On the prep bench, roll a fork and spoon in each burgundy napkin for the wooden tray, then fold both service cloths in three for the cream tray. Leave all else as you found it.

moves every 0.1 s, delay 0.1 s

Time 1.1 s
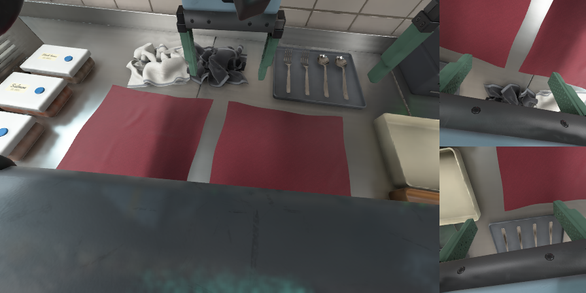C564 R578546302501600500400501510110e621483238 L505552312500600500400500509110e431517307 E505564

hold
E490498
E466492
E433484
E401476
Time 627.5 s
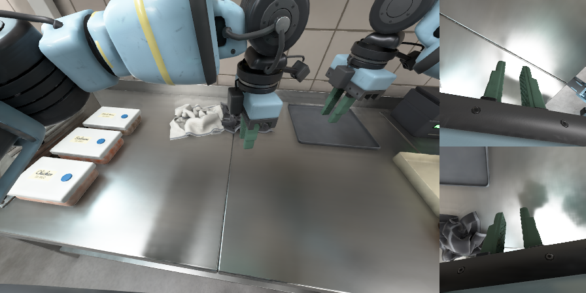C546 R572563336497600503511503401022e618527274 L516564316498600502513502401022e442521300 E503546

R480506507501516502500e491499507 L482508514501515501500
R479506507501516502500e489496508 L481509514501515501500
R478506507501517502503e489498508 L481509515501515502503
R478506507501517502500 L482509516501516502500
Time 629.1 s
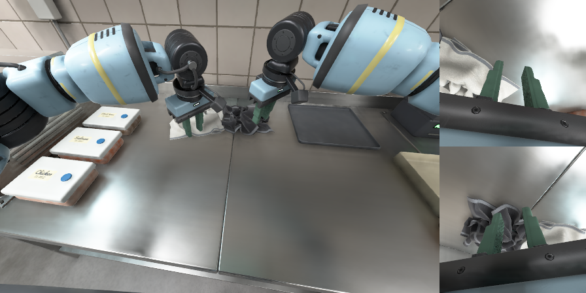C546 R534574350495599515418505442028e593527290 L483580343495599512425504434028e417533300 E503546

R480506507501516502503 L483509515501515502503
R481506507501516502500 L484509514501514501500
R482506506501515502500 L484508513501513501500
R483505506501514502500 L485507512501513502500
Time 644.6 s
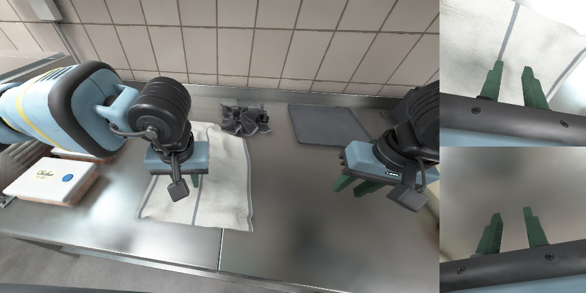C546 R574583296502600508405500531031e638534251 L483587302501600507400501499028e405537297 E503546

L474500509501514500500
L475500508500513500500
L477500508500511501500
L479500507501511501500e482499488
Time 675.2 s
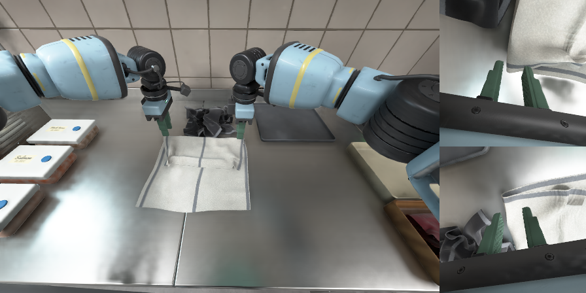C546 R520593353500600500495500400029e572535296 L457593357500600500495500400028e409528297 E503546

R500520502 L499520501
R500518502 L499517501
R500514502 L500514501
R500508501 L500508500
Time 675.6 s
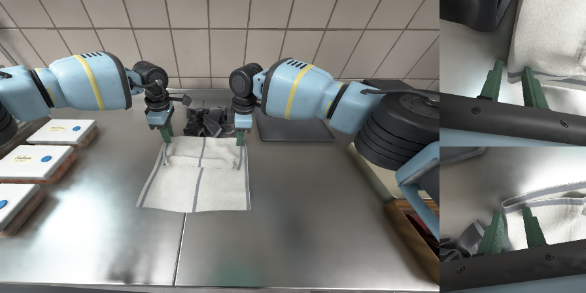C546 R520601354500600500495500400029e571540297 L456601357500600500495500400028e409532297 E503546

hold
hold
hold
R500502499500500500496 L500502500500500500497
R500502499500500500492 L500502499500500500493
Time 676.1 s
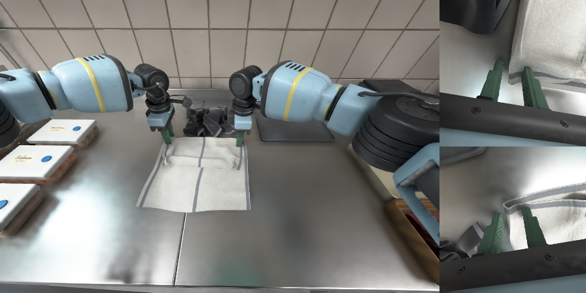C546 R520602354500600500495500400028e571541297 L456602357500600500495500400027e409533298 E503546

R500502499
R500502499500500500496 L499502499500500500496
hold
R500502499500500500496 L499502499500499500496
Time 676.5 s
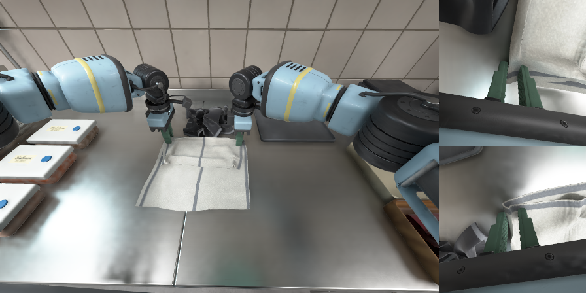C546 R520602354500600500495500400017e571541297 L456602357500600500495500400017e408533298 E503546

R500502498 L500502498
R500502498500500500495 L500502498500500500496
hold
R501502499500500500497 L499502499500500500497
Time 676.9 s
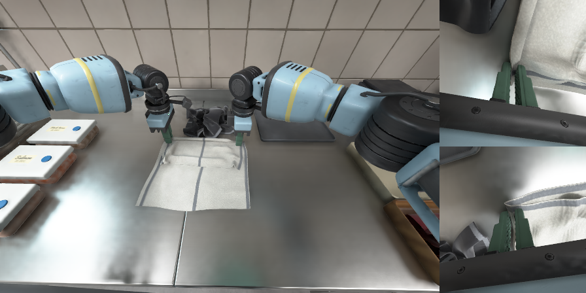C546 R520602353500600500495500400009e572541297 L456602356500600500496500400009e408533297 E503546

R501502498 L499502498
hold
R500502498 L500501498
R500502498
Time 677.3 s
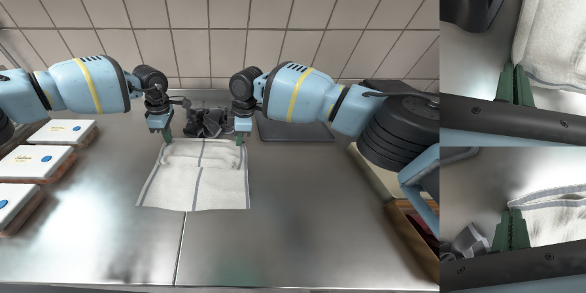C546 R520602352500600500495500400003e573541297 L456602355500600500496500400003e407533297 E503546

hold
hold
hold
R501495498e501493500 L499495498
R500488496 L499488496
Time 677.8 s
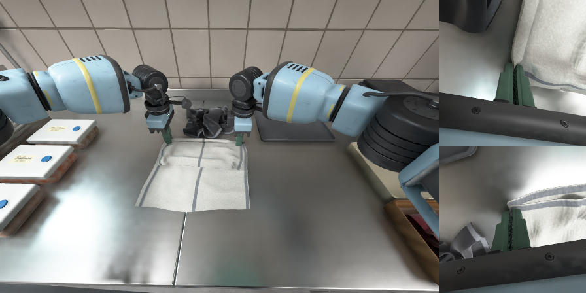C546 R520602352500600500495500400003e573540297 L456602355500600500496500400003e407532297 E503546

R500482494 L499482494
R500480492 L499480493
R500477492 L499477493
R500476491 L500476491
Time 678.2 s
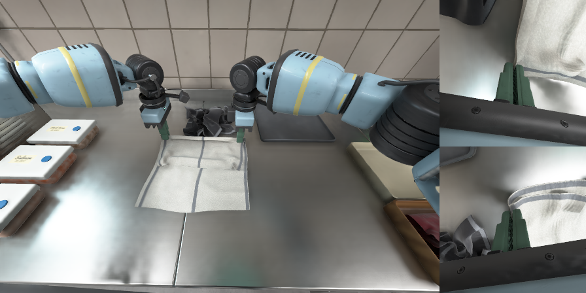C546 R520594349500600500495500400003e575536296 L456594352500600500496500400003e405529295 E503546

R500473490 L500473489e495484494
R500471488e506482496 L500471488e495483493
R501468486e508479495 L501467486e495482492
R502465483 L501464483
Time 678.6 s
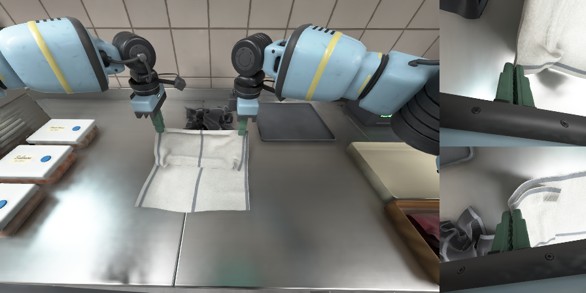C546 R520583345500600500495500400003e578529294 L456583348500600500496500400003e402522292 E503546

R502461481 L501462480
R502459479500499500500 L502460478
R502458478e508477491 L502457477
R503458479499499499500e505476490 L501457477500499500500
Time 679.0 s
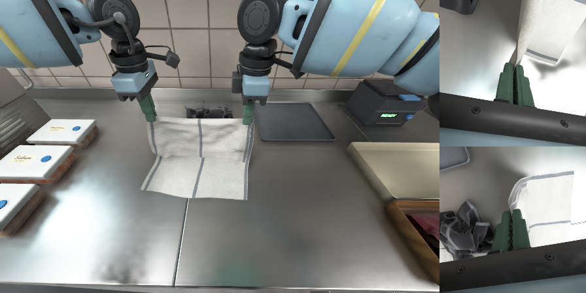C546 R521564336499600501496501400003e582520291 L457564338500600500496500400003e399514288 E503546

R503458481e503477490 L502458478
R503458483500498500500 L503458480499499500500
R508456486500498500500 L508456482499498500500e507478491
R514457488499497500500 L513457482500497501500e512476492
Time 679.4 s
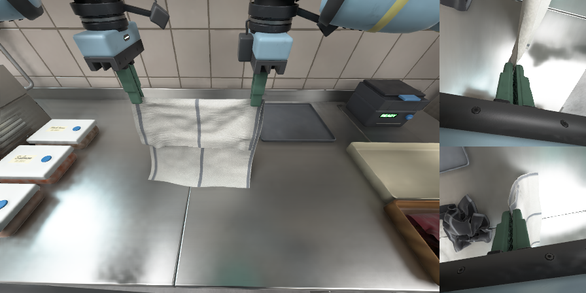C546 R522545328500600501498501400003e585510287 L458544329501600500498500400003e397506282 E503546

R518462492500496500500 L518461483500496501500e516478494
R520469496500496500500 L521469486499496500500
R522479501500495500500 L522480490499495500500
R523488505500494499500 L523488493500494500500
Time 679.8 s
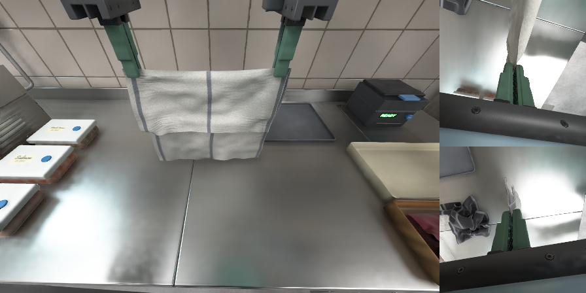C546 R530529325499600500504500400003e587503283 L466529322500600500504500400003e404496280 E503546

R525493508500494499500 L527493493500494500500
R527494510500493500500e511495493 L529494492500493500500
R529495511500492500500e512492490 L532495492500492500500
R530495511500491500500e511497493 L534495492500491500500
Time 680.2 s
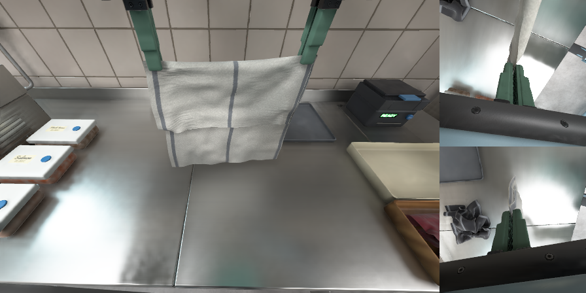C546 R542526328500600500515500401003e592502280 L478525318500600500515500401003e413492281 E503546

R531496513500490500500e510502497 L536496491500490500500
R532497514500490499500e509504498 L537497491500490499500
R531498513501490499500e508503498 L538498491500490499500
R530498513501490500500e507503498 L537499492500490500500
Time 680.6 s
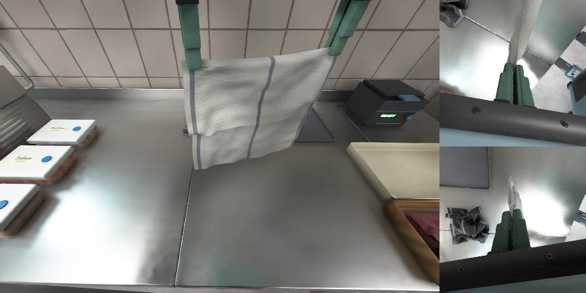C546 R556524333500600500529500404003e597503278 L494524315500600500529500404003e425488281 E503546

R529498512500491500500e505501498 L536499492500491500500
R527499512500491499500e503500498 L535499493500491500500
R524500511500492499500e501499499 L532500494500492500500
R521500510500493500500e501499499 L528500495500493500500
